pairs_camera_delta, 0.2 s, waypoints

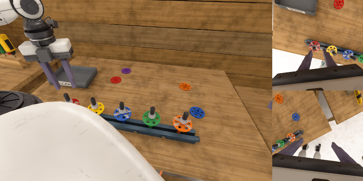R 373 65 258, 0 74 67, 66 51 -56, 128. L -272 -22 485, 1 75 67, 98 -14 14, 47. Base. Head 49 42. Camera 514, 0 -74 -67

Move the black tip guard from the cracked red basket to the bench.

R: position x=+0 y=+0 z=+0 rotation rx=+0.0 ry=+0.0 rz=+0.0 | L: position x=-19 y=+13 z=+11 rotation rx=+0.5 ry=+6.7 rz=+6.7 | base forward=+0 left=+0 turn_left=+0.0
